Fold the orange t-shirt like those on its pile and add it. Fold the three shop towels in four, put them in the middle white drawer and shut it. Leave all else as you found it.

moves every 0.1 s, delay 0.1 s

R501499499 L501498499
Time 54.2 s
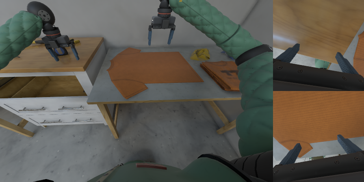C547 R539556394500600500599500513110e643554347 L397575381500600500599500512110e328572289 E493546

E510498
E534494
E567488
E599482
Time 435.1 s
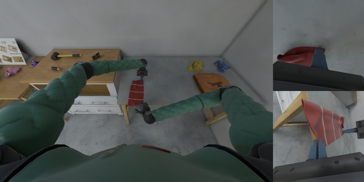C553 R513691349474555579500418557003e643616321 L519692425500600496600500500000e420599355 E500553

L500486510
L500477507
L499473505e507489505
L499481502
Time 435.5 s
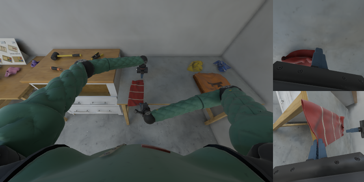C553 R513691349474555579500418557003e643616321 L519685430500600497600500500000e422597356 E500553

hold
hold
hold
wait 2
L492492486500499500519
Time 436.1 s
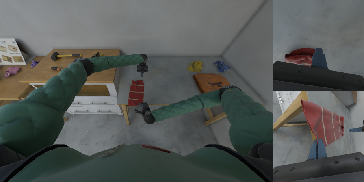C553 R513691349474555579500418557003e643616321 L519683430500600497600500500000e422594357 E500553

L484486474500497500539
L480484471500495499500
L481486470500495499532e473498494
L486498470500495500500e480501494
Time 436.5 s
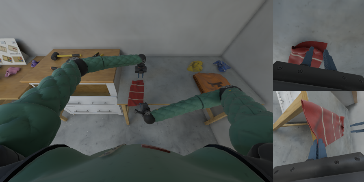C553 R513691349474555579500418557003e643616321 L514679422500600497600500504039e411592355 E500553

L491510472499496500511e489508494
L493517472499496500500
L492518475500496500500
L495518482500497500500
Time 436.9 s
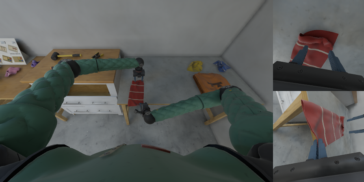C553 R514691349474555579500418557003e643616321 L509681410501600497599500511062e402594352 E500553

L496515492
L498514498
L499513500500500500505
L498509505
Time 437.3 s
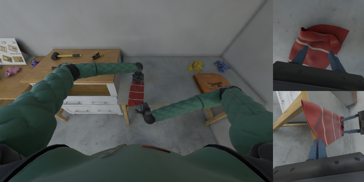C553 R514691349474555579500418557003e643616321 L508689406500600497599500514062e400598350 E500553

L497503510
L497500513500500500497e511500504
L497499515e512499505
L496498515
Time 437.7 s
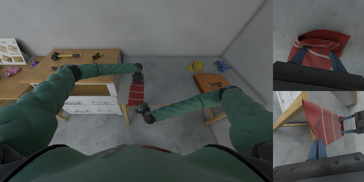C553 R514691349474555579500418557003e643616321 L507692410500600497599500514064e402599350 E500553

L496499516
L496499516
L496499515
L496499515
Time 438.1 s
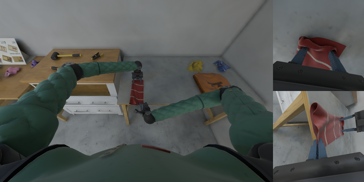C553 R514691349474555579500418557003e643616321 L506692417500600496599500514064e405598352 E500553

L495499516
L495500516
L496500515
L497499515e516501504
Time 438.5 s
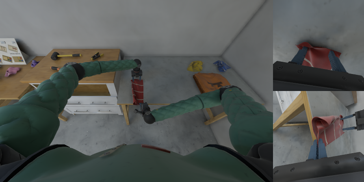C553 R513691349474555579500418557003e643616321 L505691424500600496599500514064e408598352 E500553

L496498515e515500504
L496493514e512499503
L497486509e508497503
L498477506e505493504
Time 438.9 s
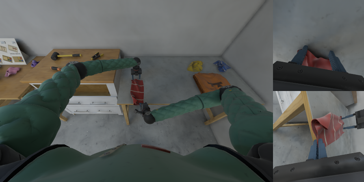C553 R513691349474555579500418557003e643616321 L503691430500600496599500514064e411597353 E500553

L499474503e504491504
L500482501
L499492500
hold
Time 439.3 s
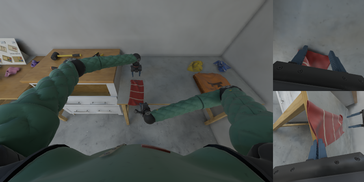C553 R514691349474555579500418557003e643616321 L503683432500600497599500514064e409593355 E500553

hold
hold
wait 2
L500498499
hold
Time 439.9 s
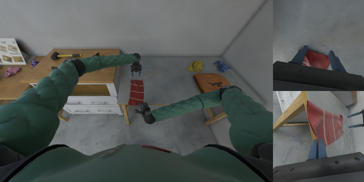C553 R514691349474555579500418557003e643616321 L503682432500600497599500514064e409593354 E500553

hold
hold
L490491481502505496503
L480484464504511492497
L474481457505513490500
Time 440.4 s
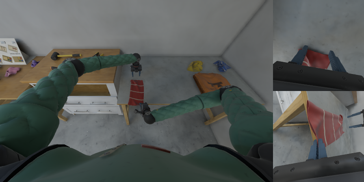C554 R513691349474555579500418557003e643616321 L502681429502600498599498511064e405593353 E500553

L478482458505513489493e448499477
L479484459505513489500e451499476
L482485461504513490500e457502475
L484488462504513490500e461504474
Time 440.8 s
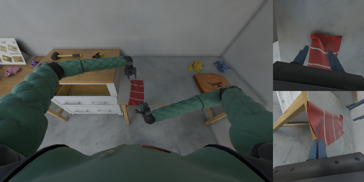C553 R514691349474555579500418557003e644616321 L493674412517598504598483491058e380591343 E500553

L487491464505513491500e466504475
L489495465506513493500e471505477
L492497467507512495503e477503481
L494498469510511498500
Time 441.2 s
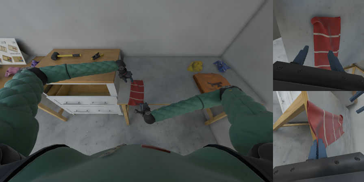C553 R514691349474555579500418557003e644616321 L487670397531595507591473470058e363592331 E500553

L495499469512511501500
L496499471513510503500
L496500471513510503494
L497500471513510503500
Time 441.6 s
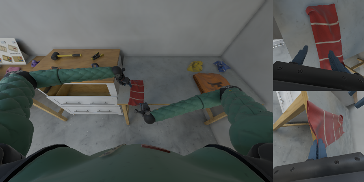C553 R514691349474555579500418557003e644616321 L485670384532593518585480452061e354591324 E500553

L497500472514510503500e490502489
L497500473514509503500
L497501474513509504500
L498501475513510504500
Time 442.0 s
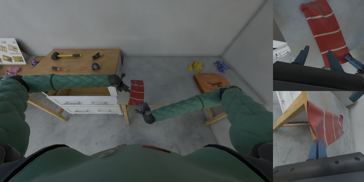C553 R514691349474555579500418557003e644616322 L483671373532589533577495437055e349592318 E500553

L498501477513510503500
L498502478513510503500
L499502478514510503500
L499501480514509503500e493506489
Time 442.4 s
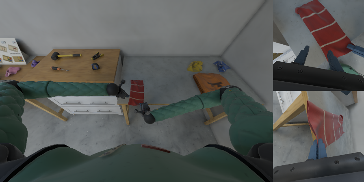C553 R514691349474555579500418557003e644616322 L482672363533583544567512427055e345596312 E500553

L500502480513509503500
L501502483513509505500
L502503484512508508500
L502504485512507509500
